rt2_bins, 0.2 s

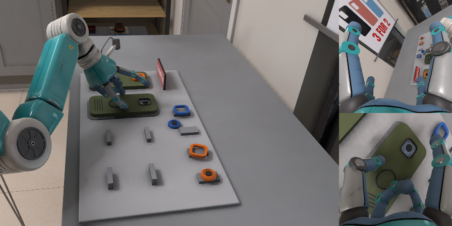R 491 -64 39, 55 -12 -83, -20 -98 1, 50, tips 0 -32 123, 73 0 123, 0 32 123, 17 0 79. L 469 240 394, 29 -95 -7, -96 -29 4, 126, tips 0 73 123, 73 0 123, 0 -73 123, -73 0 123. Base. Camera 277 -808 511, 35 75 -55, 92 -39 6

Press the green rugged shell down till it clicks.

0 128 127 123 128 128 128 153 128 128 128 128 128 128 128 128 128 128 128 128 128 128 128 128 128 128 0 128 128 128 128 128 128 128 128 128 128 128 128 128 128 128
